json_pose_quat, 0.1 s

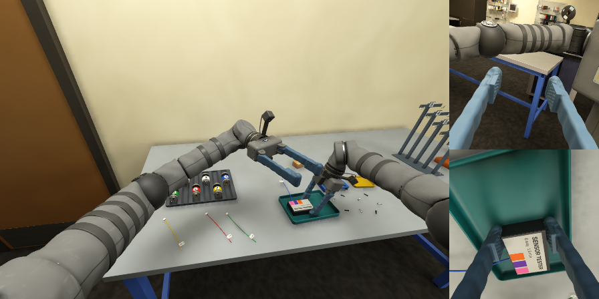R 687 -152 25, -11 23 -97, -91 -42 0, 53. L 481 -56 326, -66 -75 3, -75 66 2, 60. Camera 105 26 599, 81 25 -53, 30 -96 0
{"right": {"position": [0.687, -0.152, 0.025], "rotation": [0.070, -0.836, 0.533, 0.110], "gripper": 0.053}, "left": {"position": [0.481, -0.056, 0.326], "rotation": [0.656, 0.293, -0.632, 0.290], "gripper": 0.060}}

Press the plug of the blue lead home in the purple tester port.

{"right": {"gripper": 0.043}}
